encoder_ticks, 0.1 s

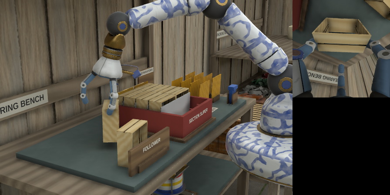R joints -17 38 36 73 -28 61 -41, 539 366 1021, 22 14 -97, -11 99 12, 104, tips 0 -68 146, 56 36 146, -39 22 147. Torso joints 507. Base. Camera -204 1318 1373, 50 -82 -27, -86 -51 -1
1859,2481,2454,2884,1735,2741,1578,104,0,-68,146,56,36,146,-39,22,147,507,0,0,2048

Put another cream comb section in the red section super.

1867,2442,2457,2867,1753,2794,1579,89,0,-57,148,46,21,147,-38,22,147,507,0,0,2048
